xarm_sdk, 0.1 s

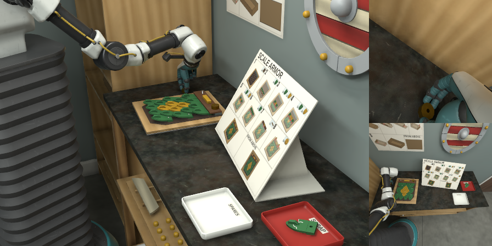R 551 -265 15, 0 0 -100, 47 88 0, 21, tips 15 29 124, 24 65 125, 6 64 125, -10 40 64, -21 39 57. Base. Camera -675 -1574 748, 61 66 -44, 72 -69 -4
arm.set_servo_cartesian([551.4, -264.9, 14.6, 180.0, 0.0, 151.7])
arm.set_gripper_position(182)
arm.move_thumb(15.0, 28.7, 124.0)
arm.move_index(23.7, 64.9, 125.2)
arm.move_middle(6.4, 63.8, 124.9)
arm.move_ring(-9.6, 40.3, 63.6)
arm.move_little(-20.9, 39.0, 57.2)
base.move(0.0, 0.0, 0.0)

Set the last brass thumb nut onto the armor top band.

arm.set_servo_cartesian([551.8, -265.1, 15.7, 180.0, 0.0, 151.7])
arm.set_gripper_position(52)
arm.move_thumb(15.8, 36.4, 122.3)
arm.move_index(23.1, 61.0, 124.5)
arm.move_middle(6.3, 59.3, 123.3)
arm.move_ring(-9.6, 40.3, 60.6)
arm.move_little(-19.9, 39.0, 54.2)
base.move(-0.1, -0.1, 0.0)
